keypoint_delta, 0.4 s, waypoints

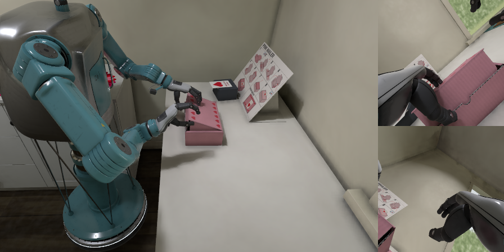R 27 502 701, 92 31 23, 30 -95 8, 40, tips 14 19 125, 21 74 125, 4 74 125. L 16 585 908, 38 92 -9, -92 38 5, 73, tips 15 -1 124, 20 -89 124, 5 -90 123. Base. Camera 1446, 1 61 79, 100 -2 0

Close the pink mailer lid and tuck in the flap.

R500500500501496500499504499t500500500i500500500m500500500 L504496499488496500469521501t500492501i501507502m499504502
